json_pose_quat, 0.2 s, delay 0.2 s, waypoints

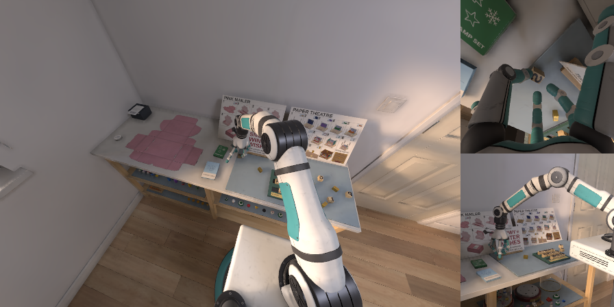R 627 335 59, 0 0 -100, -17 -99 0, 36, tips 0 -26 147, 113 -36 129, 15 21 147, -15 21 147, -112 -36 130. Base. Camera 15 212 827, 59 19 -78, 30 -95 0
{"arm": {"position": [0.627, 0.335, 0.059], "rotation": [0.000, 0.996, -0.085, -0.001], "gripper": 0.036, "thumb": [0.000, -0.026, 0.147], "index": [0.113, -0.036, 0.129], "middle": [0.015, 0.021, 0.147], "ring": [-0.015, 0.021, 0.147], "little": [-0.112, -0.036, 0.130]}, "base": [0.000, 0.000, 0.000]}

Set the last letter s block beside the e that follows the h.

{"arm": {"position": [0.627, 0.335, 0.058], "rotation": [-0.001, 0.996, -0.094, -0.002], "gripper": 0.037, "thumb": [0.000, -0.027, 0.147], "ring": [-0.015, 0.022, 0.147]}}
